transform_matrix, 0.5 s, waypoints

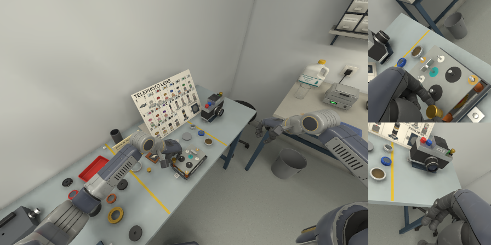R 484 -399 191, 0 0 -100, 99 17 0, 21, tips 14 29 124, 23 64 125, 7 65 125, -10 40 66, -21 39 60. L 493 -5 74, 0 0 -100, -49 87 0, 8, tips 15 -30 125, 16 -61 125, 7 -44 71, -10 -41 65, -22 -40 57. Base. Camera 114 -11 701, 70 -8 -71, -11 -99 0
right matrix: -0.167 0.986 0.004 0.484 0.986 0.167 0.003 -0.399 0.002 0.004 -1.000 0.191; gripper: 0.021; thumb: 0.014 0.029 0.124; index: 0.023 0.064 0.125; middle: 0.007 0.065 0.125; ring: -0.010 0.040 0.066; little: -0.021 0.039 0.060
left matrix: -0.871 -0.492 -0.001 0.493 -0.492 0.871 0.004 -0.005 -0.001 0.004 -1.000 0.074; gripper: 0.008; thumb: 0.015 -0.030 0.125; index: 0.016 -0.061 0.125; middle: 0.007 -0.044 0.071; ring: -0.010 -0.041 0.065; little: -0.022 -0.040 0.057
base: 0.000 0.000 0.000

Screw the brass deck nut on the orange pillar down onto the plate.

right thumb: 0.015 0.029 0.124; index: 0.023 0.065 0.126; ring: -0.010 0.040 0.065; little: -0.021 0.040 0.059
left gripper: 0.000; thumb: 0.008 -0.044 0.123; index: 0.023 -0.049 0.123; middle: 0.007 -0.045 0.070
